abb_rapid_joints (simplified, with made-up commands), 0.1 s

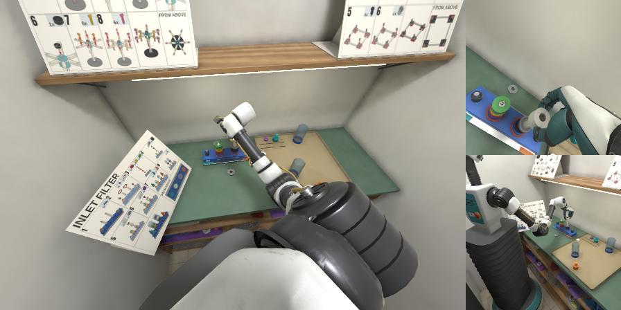R joints 19 27 97 9 -83 29, 515 -427 172, 0 0 -100, 88 -47 0, 33, tips 15 21 124, 24 69 126, 7 70 125, -9 41 58, -21 40 53. Torso joints 442. Base. Head -38 50. Camera 53 -52 720, 50 -39 -77, -62 -79 0
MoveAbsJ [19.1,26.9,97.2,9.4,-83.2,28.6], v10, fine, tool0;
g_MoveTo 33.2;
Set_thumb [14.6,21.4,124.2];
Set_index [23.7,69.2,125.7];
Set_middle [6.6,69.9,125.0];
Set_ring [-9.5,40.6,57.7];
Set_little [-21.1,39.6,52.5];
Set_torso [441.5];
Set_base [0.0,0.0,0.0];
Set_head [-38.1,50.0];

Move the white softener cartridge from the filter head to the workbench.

MoveAbsJ [19.0,28.6,101.0,11.0,-86.8,29.6], v200, fine, tool0;
g_MoveTo 18.2;
Set_thumb [15.9,33.8,121.6];
Set_index [22.8,62.6,124.4];
Set_middle [6.5,64.2,123.4];
Set_ring [-10.0,41.2,57.1];
Set_little [-20.9,40.1,52.0];
Set_base [-0.1,-0.2,0.0];
